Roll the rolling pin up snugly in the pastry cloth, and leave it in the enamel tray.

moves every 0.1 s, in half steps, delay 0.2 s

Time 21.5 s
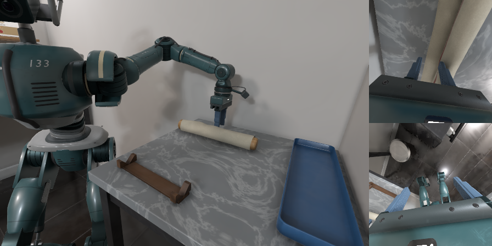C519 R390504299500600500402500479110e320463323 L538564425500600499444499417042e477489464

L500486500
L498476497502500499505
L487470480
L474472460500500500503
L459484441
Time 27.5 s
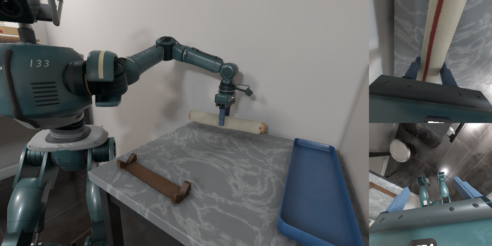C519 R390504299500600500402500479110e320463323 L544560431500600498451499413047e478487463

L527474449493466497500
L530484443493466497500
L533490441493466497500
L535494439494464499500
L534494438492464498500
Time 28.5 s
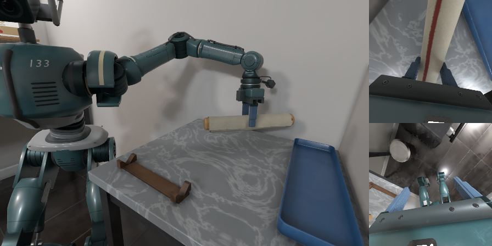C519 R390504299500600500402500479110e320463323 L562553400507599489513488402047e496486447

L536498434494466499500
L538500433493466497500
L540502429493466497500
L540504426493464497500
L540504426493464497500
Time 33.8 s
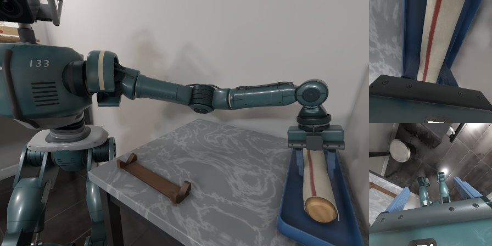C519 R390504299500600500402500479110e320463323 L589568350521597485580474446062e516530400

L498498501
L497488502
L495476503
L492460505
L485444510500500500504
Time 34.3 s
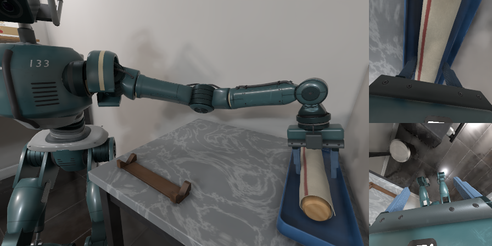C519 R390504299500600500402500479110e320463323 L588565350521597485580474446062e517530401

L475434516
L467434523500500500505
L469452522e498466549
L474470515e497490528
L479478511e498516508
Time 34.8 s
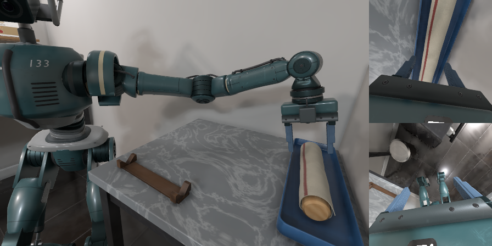C519 R390504299500600500402500479110e320463323 L581549355522596485580474446071e517522411

L480480513e497528502
L480478513e497524502
L480478513500500500505
L476474515
L473470520
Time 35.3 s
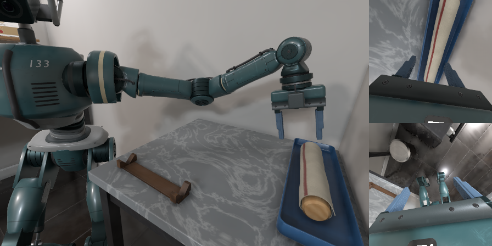C519 R390504299500600500402500479110e320463323 L575543359522596485580473446076e516527412

L469466522
L469466522e498496518
L471470518e497480533
L475474516e498472534
L484484508e500480519
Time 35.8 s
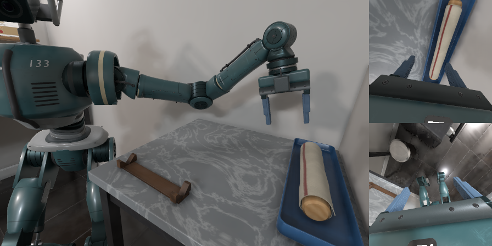C519 R390504299500600500402500479110e320463323 L567534365522596485580473446076e516529416

L494494502
hold
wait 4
L502502499
hold
hold
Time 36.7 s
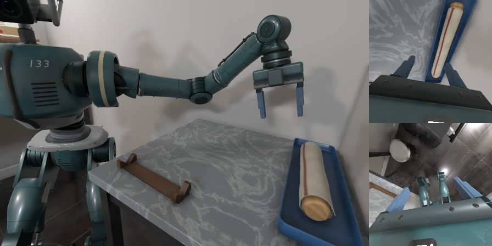C519 R390504299500600500402500479110e320463323 L566533365522596485580473446076e515526418

hold
hold
hold
hold
hold
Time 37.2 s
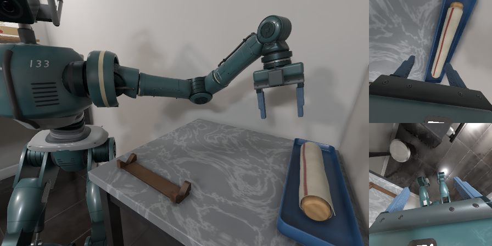C519 R390504299500600500402500479110e320463323 L566533365522596485580473446076e515526418

hold
hold
hold
hold
hold
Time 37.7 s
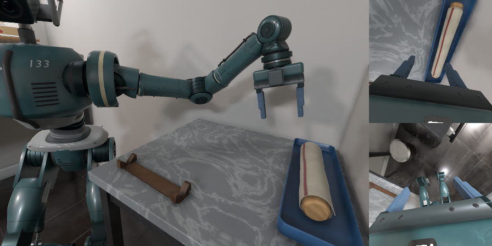C519 R390504299500600500402500479110e320463323 L566533365522596485580473446076e515526418

done
